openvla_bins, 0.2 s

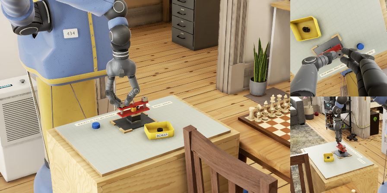R -88 17 1861, 1 92 40, -100 1 1, 11, tips 0 -17 176, 15 17 178, -15 16 178. Camera 894, -1 -91 -41

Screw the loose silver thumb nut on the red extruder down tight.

129 128 127 127 199 159 0 128 128 128 128 128 128 128 128 128
